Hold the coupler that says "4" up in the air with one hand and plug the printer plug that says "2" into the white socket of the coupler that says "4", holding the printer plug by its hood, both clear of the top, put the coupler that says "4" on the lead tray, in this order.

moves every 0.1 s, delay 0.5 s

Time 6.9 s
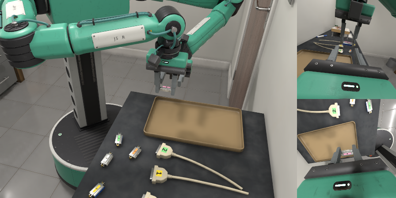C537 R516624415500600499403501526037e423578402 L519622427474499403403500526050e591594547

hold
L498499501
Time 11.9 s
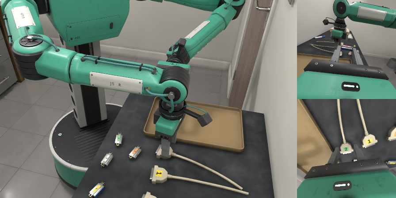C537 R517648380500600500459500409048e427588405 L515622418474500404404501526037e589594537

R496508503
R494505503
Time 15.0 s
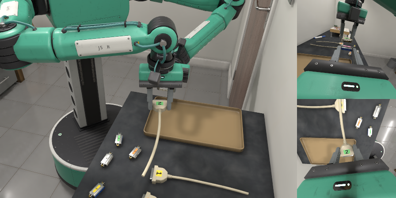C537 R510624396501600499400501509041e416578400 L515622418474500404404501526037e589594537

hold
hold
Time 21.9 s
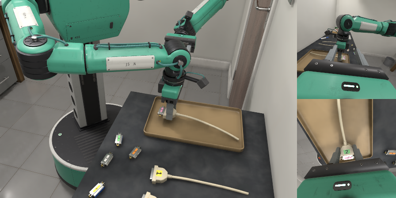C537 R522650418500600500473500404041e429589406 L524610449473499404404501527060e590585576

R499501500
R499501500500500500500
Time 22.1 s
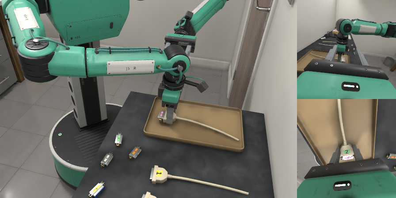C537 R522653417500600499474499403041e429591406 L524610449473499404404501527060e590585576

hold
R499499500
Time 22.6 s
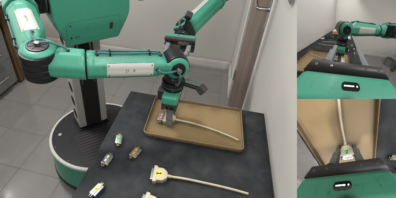C537 R521655418500600500474500403041e429592406 L524610449473499404404501527060e590585576

R499499500500500500525
hold
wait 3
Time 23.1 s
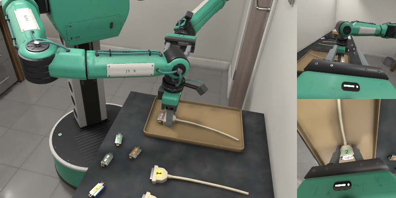C537 R522655417500600500474500403041e429592406 L524610449473499404404501527060e590585576

R500494501
R502487500
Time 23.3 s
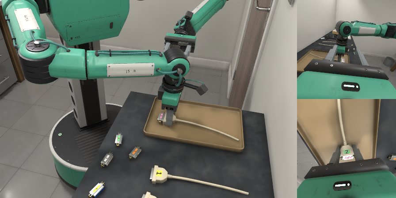C537 R522655417500600500474500403052e429592406 L524610449473499404404501527060e590585576

R504478499
R506471499
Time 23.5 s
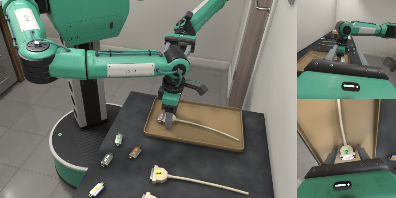C537 R522655417500600500474500403066e429592406 L524610449473499404404501527060e590585576

R506469499
R505471499
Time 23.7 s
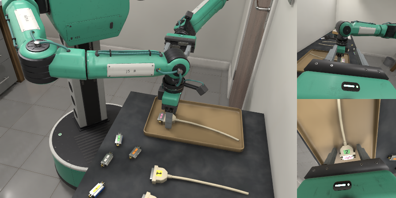C537 R522655417500600500474500403066e429592406 L524610449473499404404501527060e590585576

R504477499
R503483499
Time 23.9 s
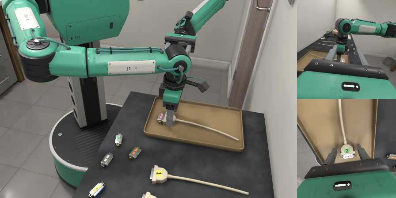C537 R523651417500600500474500403066e429591406 L524610449473499404404501527060e590585576

R501490500
hold
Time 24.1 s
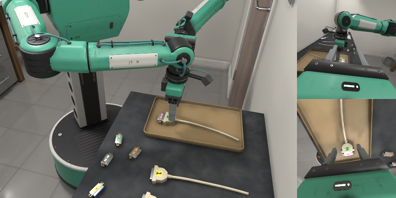C537 R524644417500600500474500403066e431588407 L524610449473499404404501527060e590585576

hold
hold
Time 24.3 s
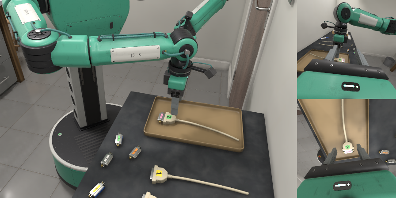C537 R526638417500600500474500403066e432585407 L524610449473499404404501527060e590585576

hold
hold
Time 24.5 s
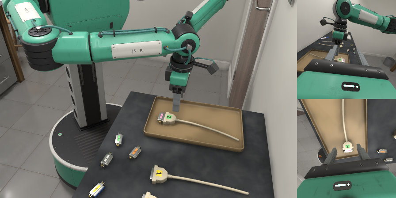C537 R526636416500600500474500403066e433583407 L524610449473499404404501527060e590585576

hold
hold
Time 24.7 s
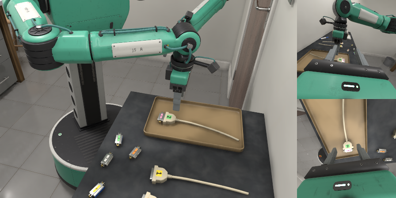C537 R526635416500600500474500403066e433583408 L524610449473499404404501527060e590585576

hold
hold
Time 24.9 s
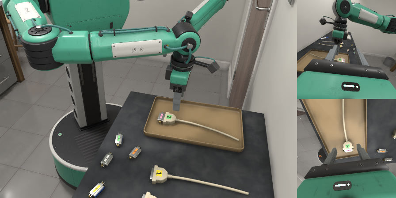C537 R526635416500600500474500403066e433583408 L524610449473499404404501527060e590585576

hold
hold
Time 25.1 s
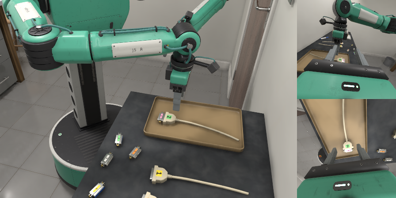C537 R526635416500600500474500403066e433583408 L524610449473499404404501527060e590585576

hold
hold
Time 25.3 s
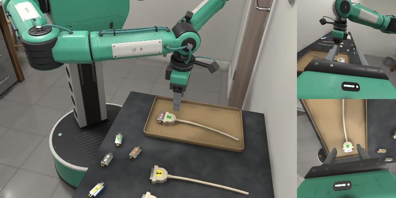C537 R526635416500600500474500403066e433583408 L524610449473499404404501527060e590585576

done
